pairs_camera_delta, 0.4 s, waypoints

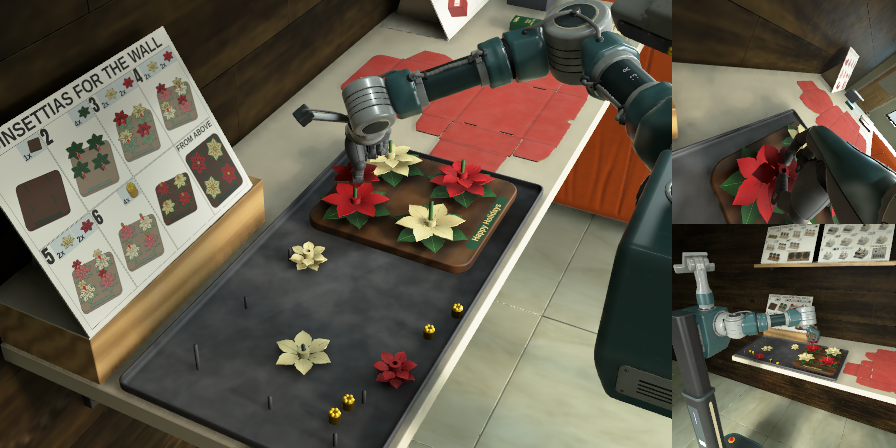R 37 -84 1558, 1 80 60, 1 -60 80, 5, tips 18 32 107, 19 59 108, 7 45 63, -10 42 56, -22 42 51. Base. Camera 955, -1 -80 -60

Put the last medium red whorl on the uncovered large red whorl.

position x=+1 y=+9 z=+6 rotation rx=+0.0 ry=+0.5 rz=+0.4 grip=-5 thumb thumb_x=+0 thumb_y=+5 thumb_z=-3 index index_x=+0 index_y=-8 index_z=-4 middle middle_x=+0 middle_y=-1 middle_z=+0 ring ring_x=+0 ring_y=+0 ring_z=+0 little little_x=+1 little_y=-1 little_z=+0 | base forward=+0 left=+0 turn_left=+0.0
